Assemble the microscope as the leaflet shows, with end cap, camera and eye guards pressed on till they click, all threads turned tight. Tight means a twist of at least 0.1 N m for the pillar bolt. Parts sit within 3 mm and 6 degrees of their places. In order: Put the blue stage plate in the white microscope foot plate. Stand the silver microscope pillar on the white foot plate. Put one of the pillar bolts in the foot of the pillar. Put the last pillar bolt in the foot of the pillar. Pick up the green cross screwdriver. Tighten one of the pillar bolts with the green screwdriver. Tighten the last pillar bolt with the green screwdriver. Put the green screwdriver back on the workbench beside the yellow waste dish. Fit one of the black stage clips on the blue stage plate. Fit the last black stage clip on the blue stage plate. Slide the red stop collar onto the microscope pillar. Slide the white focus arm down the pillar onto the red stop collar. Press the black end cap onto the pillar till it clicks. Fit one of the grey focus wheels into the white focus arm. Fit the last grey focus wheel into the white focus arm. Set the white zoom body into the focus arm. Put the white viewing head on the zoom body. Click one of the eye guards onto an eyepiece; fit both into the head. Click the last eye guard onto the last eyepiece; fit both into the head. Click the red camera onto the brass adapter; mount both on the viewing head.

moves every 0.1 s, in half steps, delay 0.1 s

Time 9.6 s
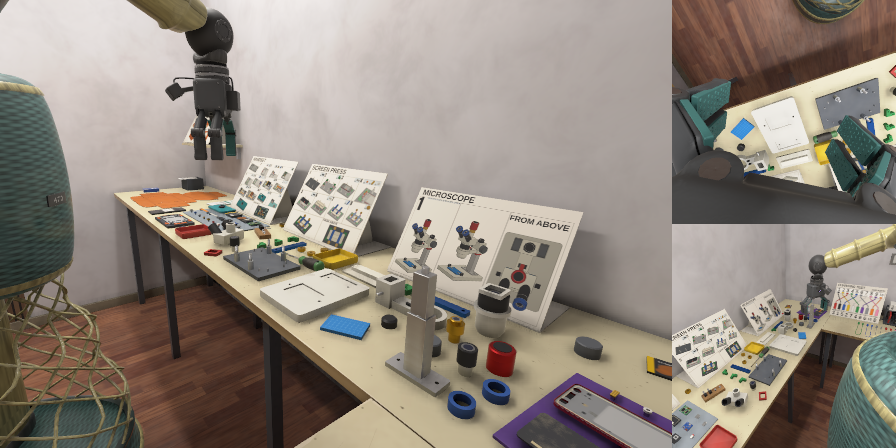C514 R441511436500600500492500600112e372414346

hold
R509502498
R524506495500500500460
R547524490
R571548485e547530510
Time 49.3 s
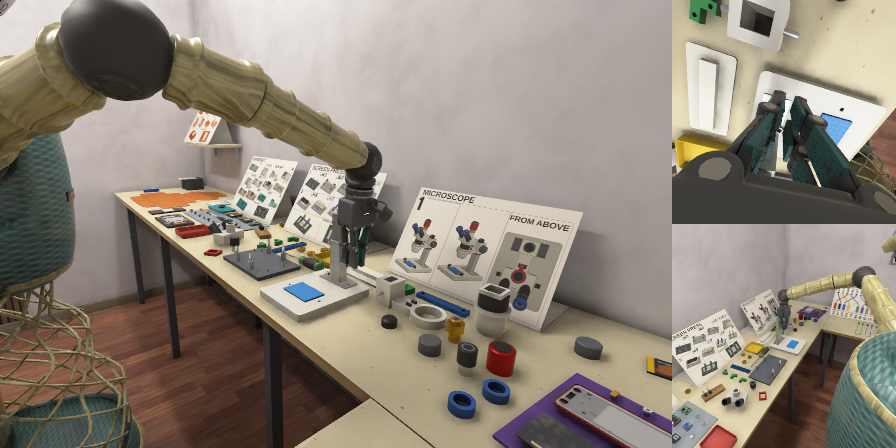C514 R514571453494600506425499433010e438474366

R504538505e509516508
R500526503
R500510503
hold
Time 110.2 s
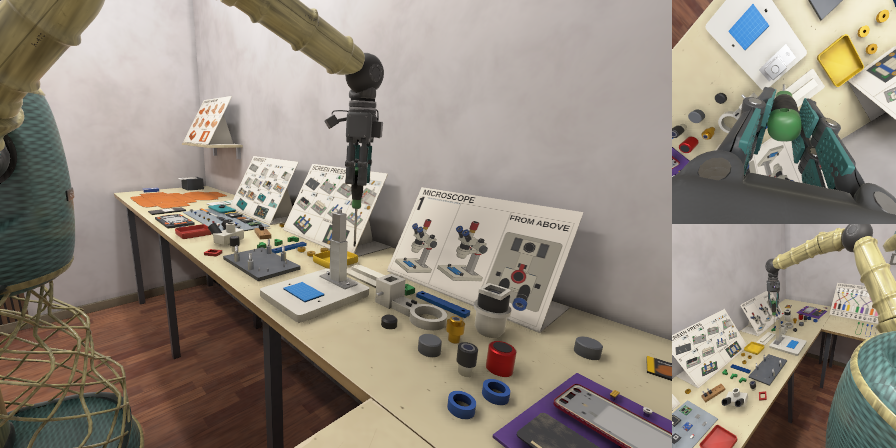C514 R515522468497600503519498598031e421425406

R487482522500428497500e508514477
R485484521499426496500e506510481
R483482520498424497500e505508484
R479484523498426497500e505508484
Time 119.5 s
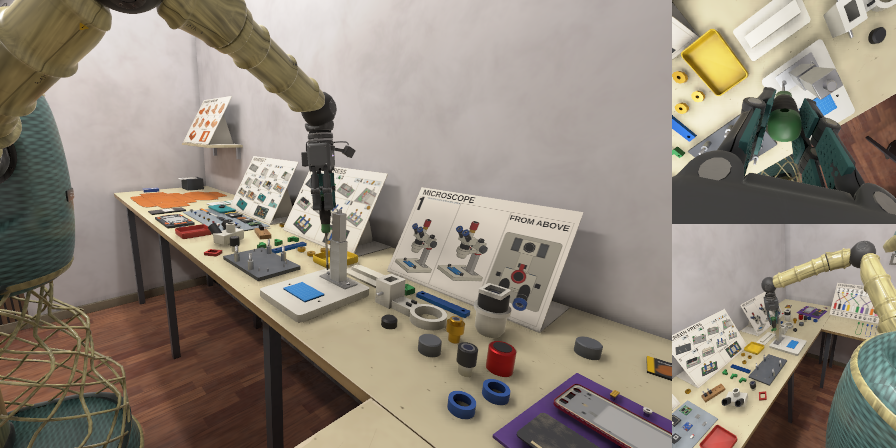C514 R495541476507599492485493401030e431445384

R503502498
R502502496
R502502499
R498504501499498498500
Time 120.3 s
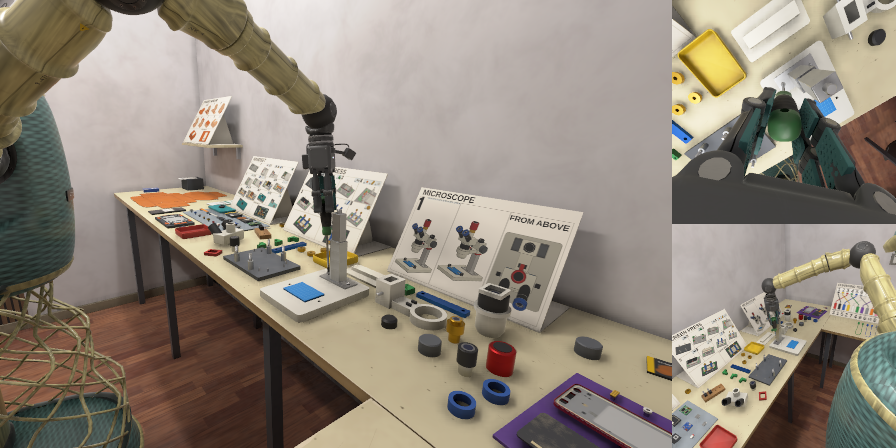C514 R495543476508599491485492401030e431445384

R496506505502584493500
R496506505504602492500
R498506501507610492500e487470530
R499504498508614491500
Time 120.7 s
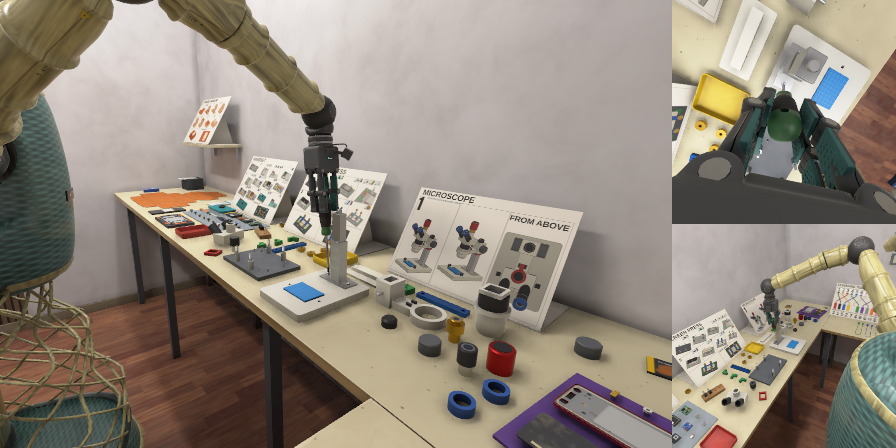C514 R495543477508599489431497428031e429440389

R500504497508614491500e484470529
R499504498508612491500
R498506501508614491500
R497506500507614492500e478464544
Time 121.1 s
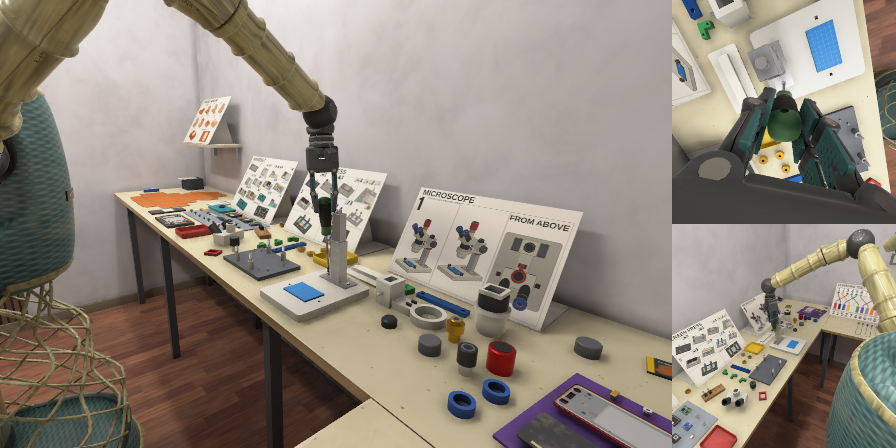C514 R495543476507599491400507504031e426433395

R497506500507614492500
R497506500508616491500e475464551
R497506500508620491500
R498506501508618491500
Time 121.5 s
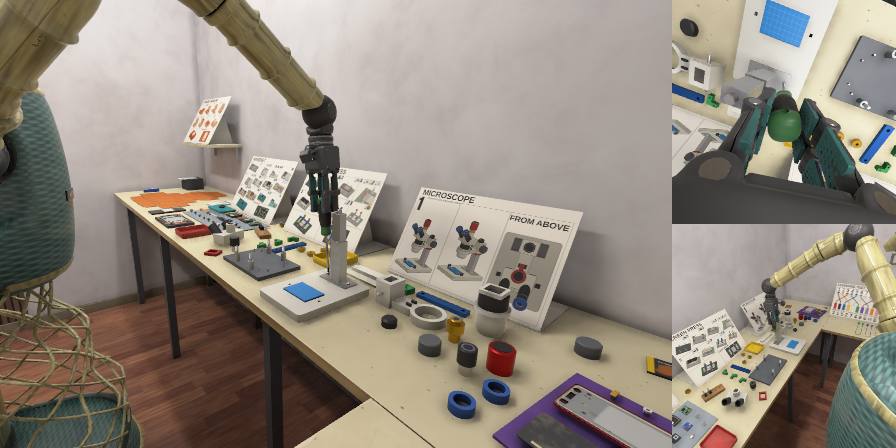C514 R495543476507599492439511578031e420425405

R498506501508618491500e467468569
R498506501507618490500
R498506501507618490500e464472579
R500506500507618492500
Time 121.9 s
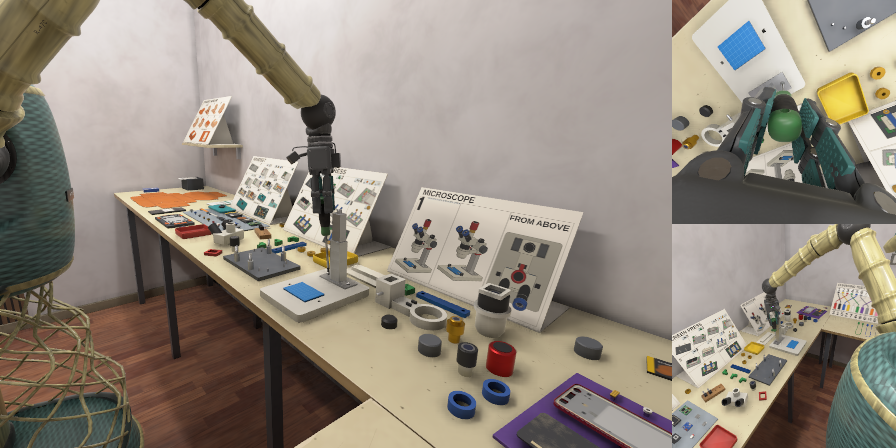C514 R494543476507599493522506597031e413417419

R500506500507618492500
R498506501507618492500
R498506501506618491500e463494595
R497506500507620492500
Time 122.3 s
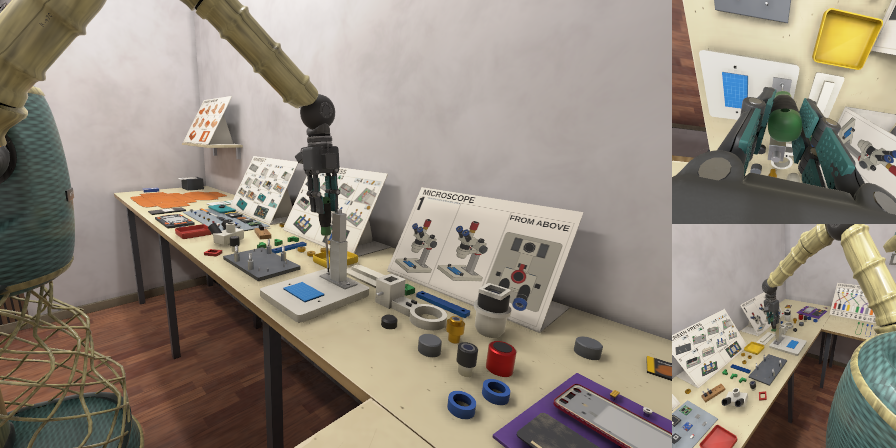C514 R495543476508599493589496546031e405412437

R497506500507620492500
R497504500505588496500
R498500501500536500500
R497494500500502503500
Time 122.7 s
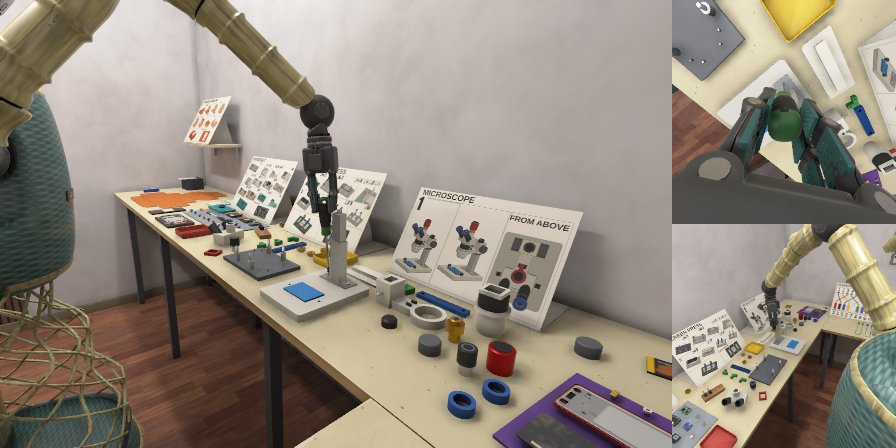C514 R495543476509599491596490476031e398412455

R497490500e502496489
R497488500498474504500e509494471
R498490501495428506500e522492442
R502496499492396509500e532496419
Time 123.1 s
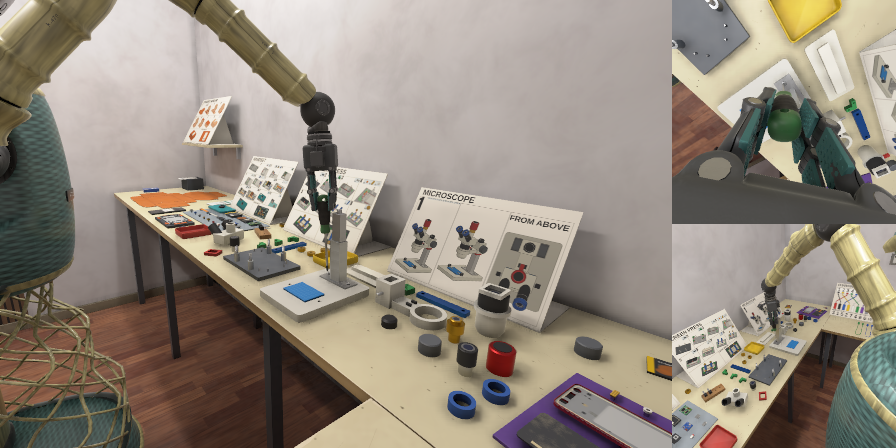C514 R494541476507599491599492491030e398412453

R500498497493386510500
R500498500493386510500
R500498500493384510500e539512411
R500500500493386510500
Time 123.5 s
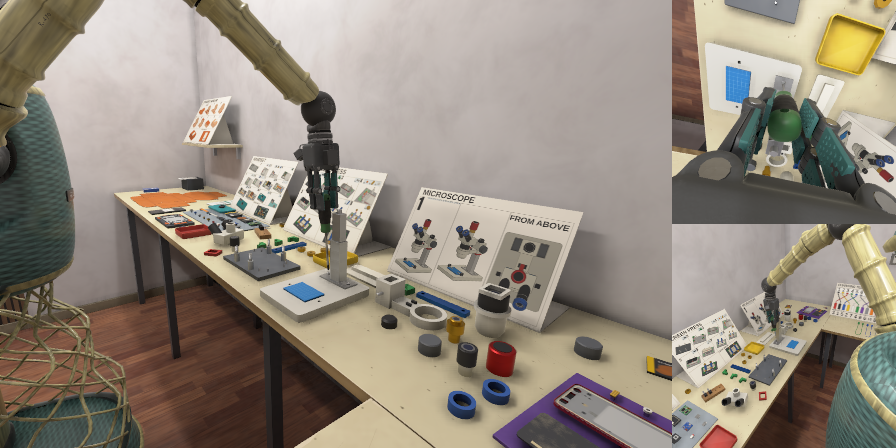C514 R494541476507599492572501570030e405412435

R502500499493386510500e538524417
R500500500492384509500
R498498501492386509500e537532425
R498498501493386510500
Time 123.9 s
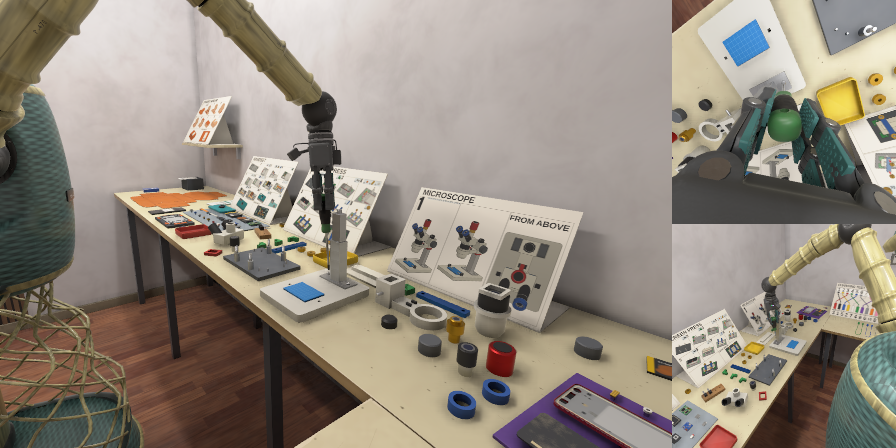C514 R495541476507599492493509599030e413417418

R502500499493384510500
R502502499492384509500e533542441
R498500501492384509500
R498498501492386509500
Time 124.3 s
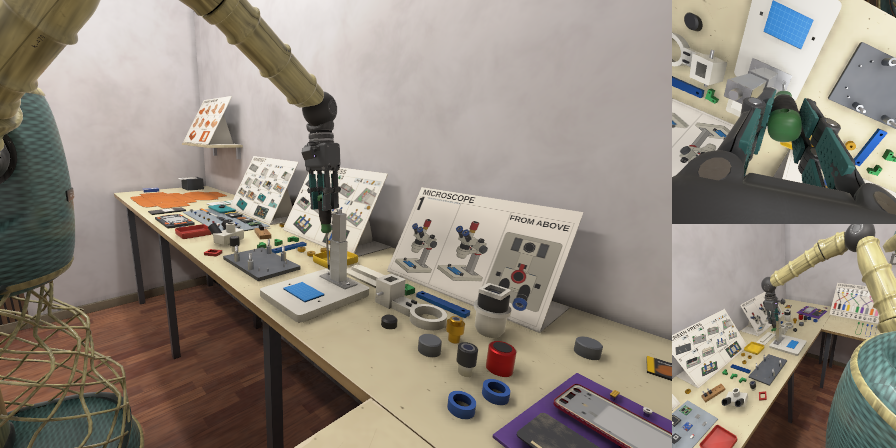C514 R495541476506599491419510558030e420425403

R498500501493388510500e528542457
R500500503493388510500
R501500502492390509500e523540463
R498500501492390509500
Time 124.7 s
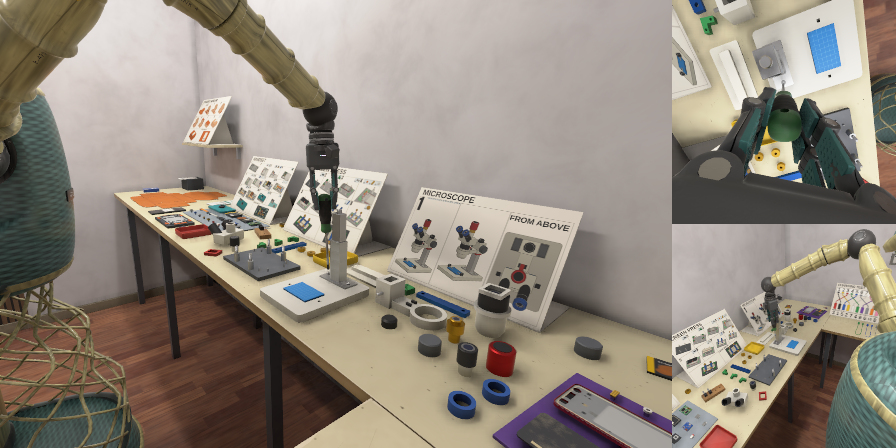C514 R495541476506599491402504478030e426433394

R498500501492390509500
R498500501492390509500e517536473
R498500501492392509500
R500500500493406508500
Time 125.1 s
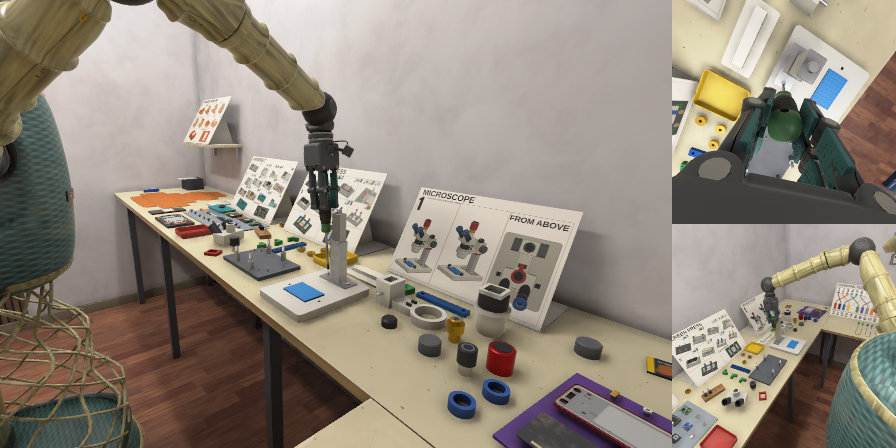C514 R495541476507599490450495414030e429441387

R498498501496440505500
R498498501500476503500
R498498501500494500500e504506495
hold
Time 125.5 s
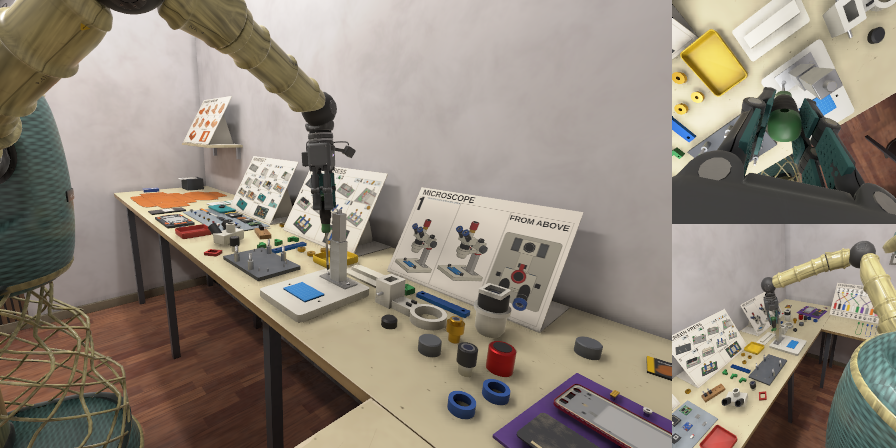C514 R495541476507599491485492401030e431445385

hold
hold
R500500500
R503502498
hold
